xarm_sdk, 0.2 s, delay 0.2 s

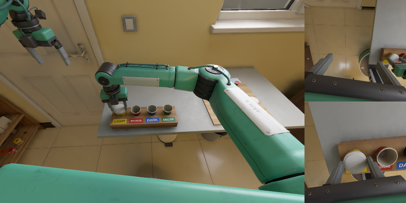R 484 213 98, 0 0 -100, 22 -98 0, 58. L 544 465 310, 0 0 -100, 0 -100 0, 110. Base. Camera 133 11 581, 65 6 -76, 9 -100 0
right.set_servo_cartesian([484.0, 212.8, 97.6, -179.9, 0.0, 12.8])
right.set_gripper_position(452)
left.set_servo_cartesian([544.3, 465.1, 310.2, 179.9, 0.1, 0.0])
left.set_gripper_position(850)
base.move(0.0, 0.0, 0.0)

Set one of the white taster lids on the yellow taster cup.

right.set_servo_cartesian([484.8, 212.6, 90.4, -179.9, 0.0, 12.8])
right.set_gripper_position(490)
left.set_servo_cartesian([544.4, 464.9, 310.3, 180.0, 0.1, 0.0])
